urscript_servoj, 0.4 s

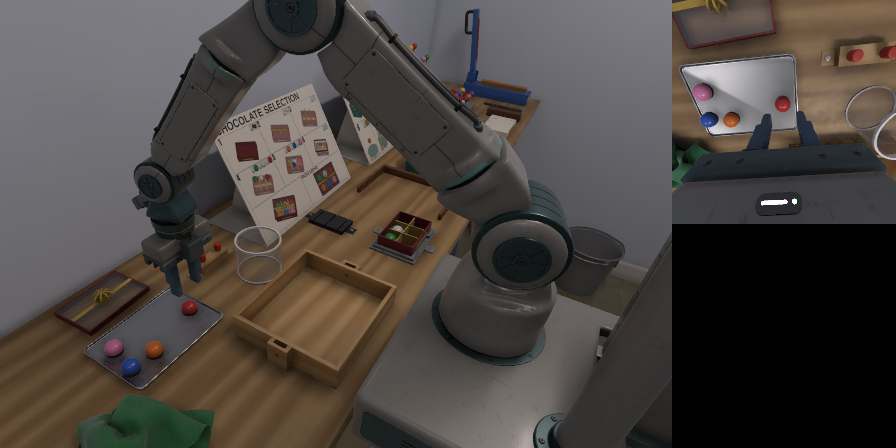R joints -15 45 -1 101 1 35 14, 568 127 78, -1 0 -100, 0 -100 0, 35. Torso joints 593. Base. Camera 50 521 636, 39 -73 -56, -86 -50 6
servoj([-0.2536, 0.7784, -0.0112, 1.7555, 0.0097, 0.6149, 0.2363])
rq_move(173)
set_torso([0.593])
set_base([0.000, 0.000, 0.0000])

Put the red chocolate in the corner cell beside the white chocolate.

servoj([-0.2548, 0.8227, -0.0091, 1.7491, 0.0115, 0.5726, 0.2369])
set_base([0.000, 0.000, -0.0004])
